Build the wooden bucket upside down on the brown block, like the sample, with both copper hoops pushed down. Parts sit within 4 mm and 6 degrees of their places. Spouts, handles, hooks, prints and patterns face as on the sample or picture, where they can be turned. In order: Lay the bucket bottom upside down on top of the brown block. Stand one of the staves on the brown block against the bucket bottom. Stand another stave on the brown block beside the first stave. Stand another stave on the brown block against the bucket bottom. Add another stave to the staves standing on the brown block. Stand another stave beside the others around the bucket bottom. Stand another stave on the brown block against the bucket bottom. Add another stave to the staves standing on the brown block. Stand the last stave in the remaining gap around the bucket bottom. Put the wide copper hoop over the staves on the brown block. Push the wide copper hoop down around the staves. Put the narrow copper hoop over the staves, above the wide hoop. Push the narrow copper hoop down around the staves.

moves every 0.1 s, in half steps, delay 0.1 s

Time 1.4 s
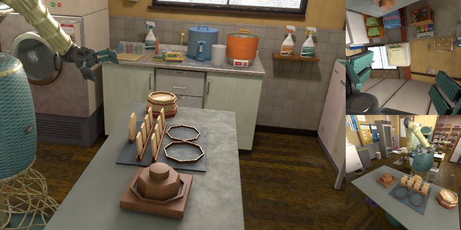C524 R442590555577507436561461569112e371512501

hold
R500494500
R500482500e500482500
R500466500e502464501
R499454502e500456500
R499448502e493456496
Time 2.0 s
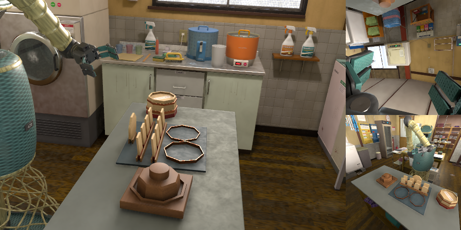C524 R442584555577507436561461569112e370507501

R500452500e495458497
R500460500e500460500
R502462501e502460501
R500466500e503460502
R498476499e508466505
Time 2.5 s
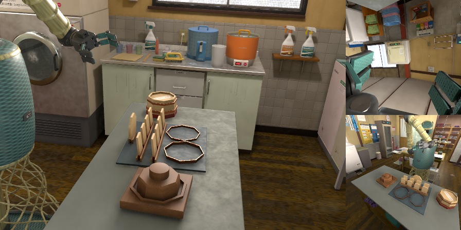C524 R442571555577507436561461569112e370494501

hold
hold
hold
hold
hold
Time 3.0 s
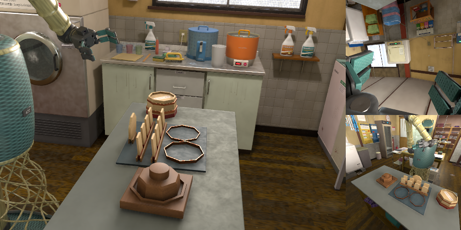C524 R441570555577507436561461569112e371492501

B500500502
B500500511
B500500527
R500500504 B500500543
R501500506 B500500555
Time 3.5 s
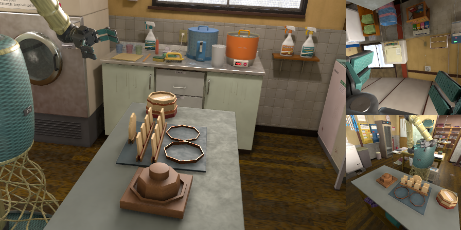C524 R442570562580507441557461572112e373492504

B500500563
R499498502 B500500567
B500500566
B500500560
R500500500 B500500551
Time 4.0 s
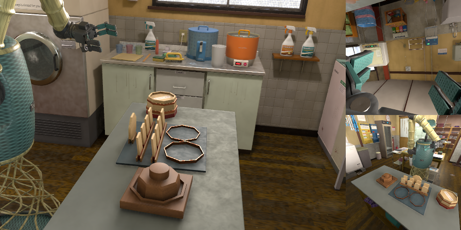C524 R438570597593507463536461585112e387492524

B500500537
B500500521
hold
R500498496
hold
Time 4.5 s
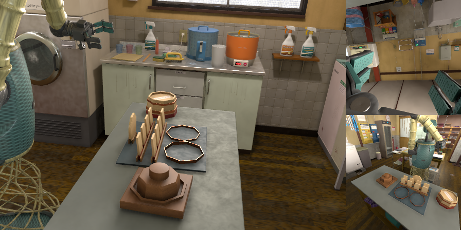C524 R435570606595507470530461587112e390492530

hold
hold
hold
R501502498
R504510493500502504500
R510520488495506511500e498500499
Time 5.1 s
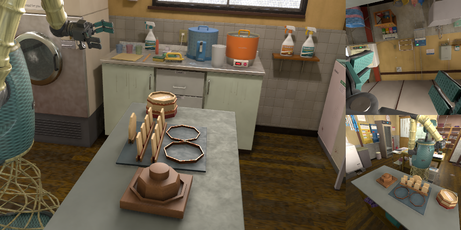C524 R435570606595507470530461587112e391492529

R516532479495510516500e494498501
R517542473496512521500e498498499
R521552466495514527500e500498496
R522560457494516532500e500500496
R519568451498520537500e499500494
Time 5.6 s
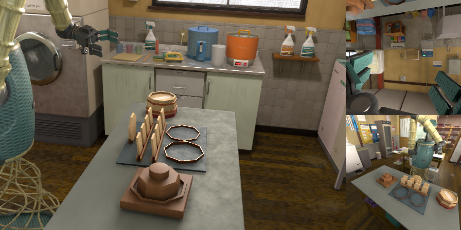C524 R440580600590521461544471585112e390491529

R514572447501524540500e499498494
R509576444503524544500e499498494
R502580444507526545500e500500493
R496580446512528545500e499500490
R492576452519530545500e499500490
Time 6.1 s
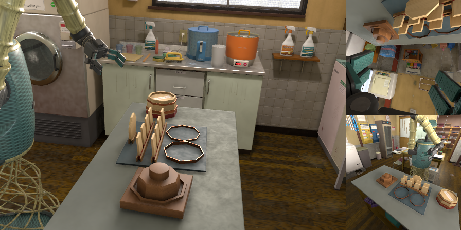C524 R443601585565552444568493573112e390491528

R489572460523532543500e499498490
R487568468528532539500e499498490
R488560478533532535500e499498487
R493550489536534530500e499498487
R501544498539534524500e499498487
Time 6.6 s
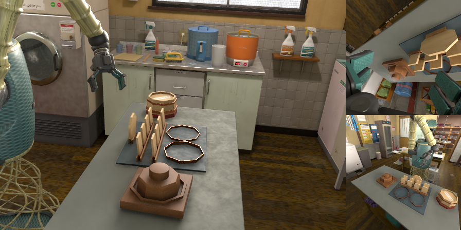C524 R440621574522582447586509550112e389491527

R511536505540534518500e499498487
R519526507539534513500e497498489
R528518508536532506500e496498488
R535512508535530501500e496498488
R542506508532530499500e496498491
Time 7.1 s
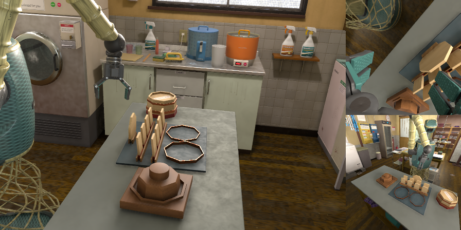C524 R445630576494598481597510521112e388490524

R545502504528528496500e495498492
R547500501526524493500e495498492
R544496497521522492500e495498492
R538494496517520492500e496498495
R531496496511516493500e497498498
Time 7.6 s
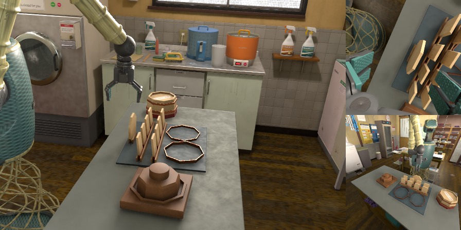C524 R458630576497600507600503498112e388490522

R524496496508510495500e498498499
R514498497505506496500e498500499
R506498499e497500498
Re497500501
hold
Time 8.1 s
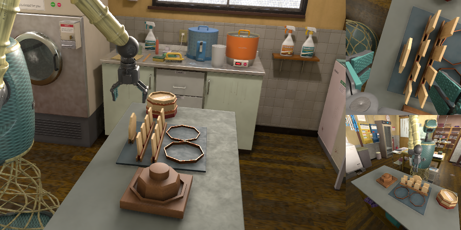C524 R462630575501599513600500490112e388490522

hold
hold
R501516503502500501460
R504534505502502501460
R508558505500502500460
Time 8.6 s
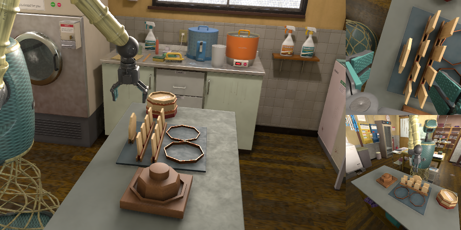C524 R463632576501599513600500490109e391491522

R507570507500504500460
R504568509500502500460
R502558508500500500460
R500540504501500498474
R499520502
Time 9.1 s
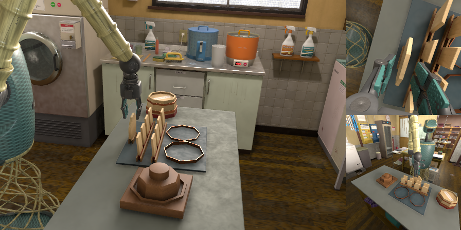C524 R464649578501599513599501489030e403497528

R499506502
hold
hold
R500500500500500500470
hold
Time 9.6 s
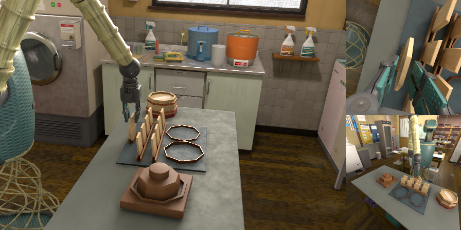C524 R464651578502599513599500488027e403498529

hold
hold
R500498500
R500490500e491494506
R500478500e482490503
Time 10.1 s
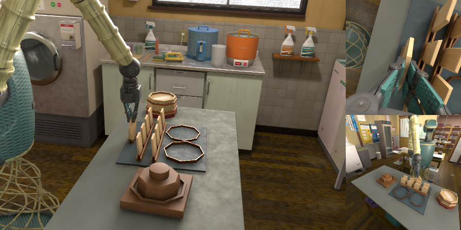C524 R464651578501599514599500488008e402497529

R499456502e467482493
R500432500499502497500e445472489
R501412494496508488500e412460501
R503404488493514477500e385458522
R506414480492516471500e377464541
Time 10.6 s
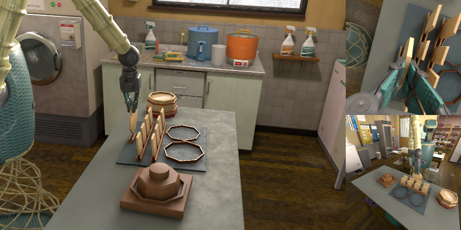C524 R465634577509599512599493484008e383489530

R508434472490516470500e399474533
R512468465491514473500e451486488
R513494461492512479500e496494450
R513504461495512482500e514498440
R514506459494512480500e510498457
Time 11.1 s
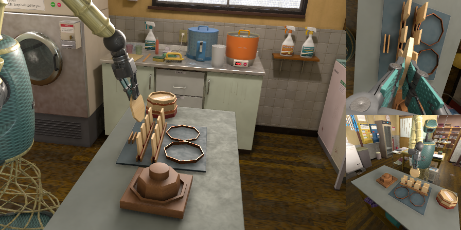C524 R467622569532595502592470474008e371485528

R512510455490512475500e504500486
R514512452488514474500e495500516
R515514446486516473500e488500554
R517516440486518473500e477504597
R516514441484518473500e474514628
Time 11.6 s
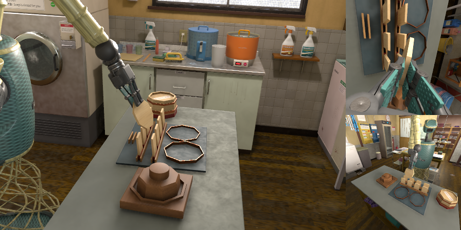C524 R471625555552585489578448466008e371485526

R515514443483518475500e491520608
R514516440482518472500e529516544
R518516433482518472500e565514487
R519516432480518471500e574518492
R520514435480518471500
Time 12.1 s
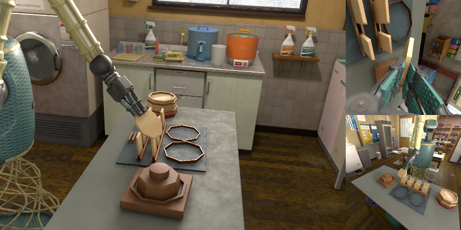C524 R477630537569564466554424465008e379490542

R518514438478518472500
R516514437477520473500e575542547
R517514435477520473500e589546523
R516516432474518474500e590554530
R515516434473518476500e587562543
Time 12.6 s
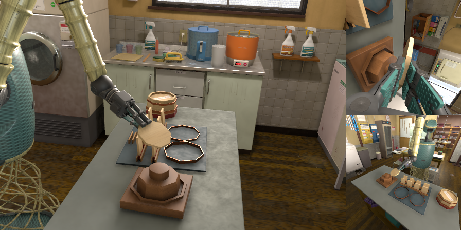C524 R481633521574540446530408473008e395498549

R516514437473520476500e594564519
R517516428474520477500e600572511
R519524417473518479500e597582523
R516538432479514484500
R512548455486510489500
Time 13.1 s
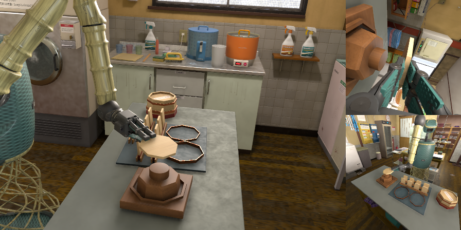C524 R486638501569509428506400493008e421516555

R504542472
R500530488
R498514499
hold
hold
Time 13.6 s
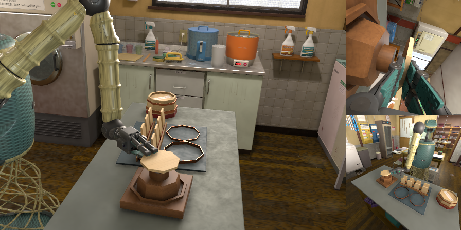C524 R488648495566501425501400499008e433529557

hold
R498510499498502499500
R498520499
R500522500
R500518500
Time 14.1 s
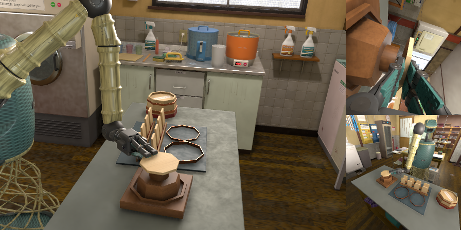C524 R488651495565500424500400500008e436533558

R498512499
R500508500
R500506500e504504493
Re504502493
hold
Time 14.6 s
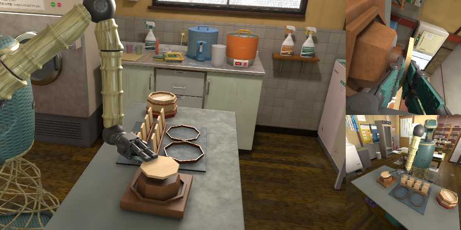C524 R488654495565500424500400500008e437535558

R499502502
hold
hold
R499502502501500503516
hold
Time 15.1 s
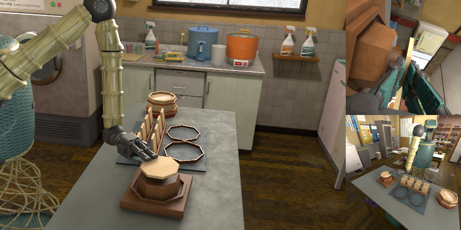C524 R488654495565500424500400500009e438535558

hold
hold
R496498502
R492498509
R481500523
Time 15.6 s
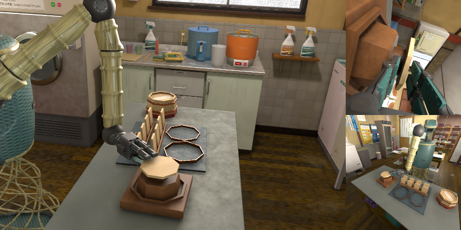C524 R487654495565501424501400500024e437535558

R466500540
R460496548507496504500
R460494548516488512500e459446486
R468488536522484518500e451424457
R482482522524482522500
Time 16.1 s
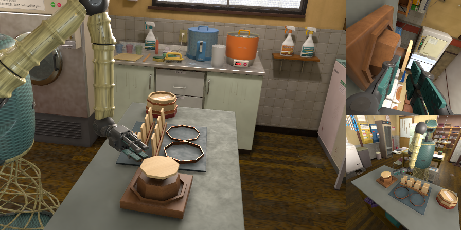C524 R477653507570513430509401490024e428525559

R496478518523482524500
R504480524522482525500
R509484527522482525500
R511486528522482525500
R511490531519482526500
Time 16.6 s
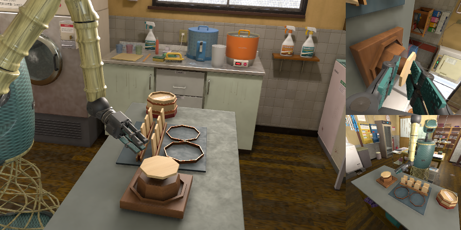C524 R478648514574543448535410474024e413505537

R510490532519482526500
R510492532518482528500
R510492530517482530500
R510494530515482528500
R510494530515482528500
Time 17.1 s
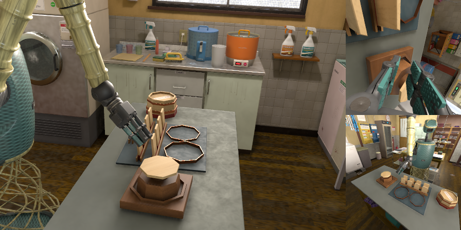C524 R481646521567567467559425469024e402497524

R508494529514484530500
R509494527511484531500
R506496525509486527500e467496597
R503496521505490518500e477502582
R506496513505494510500e492502535
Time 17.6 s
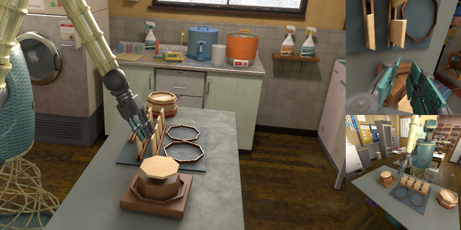C524 R483645529550585484581448473024e391493538

R508496510505494508500e512496444
R506498509504494509500e524494376
R501500506503494511500e524500371
R501498510504494512500e525508381
R504494519504490517500e530518373
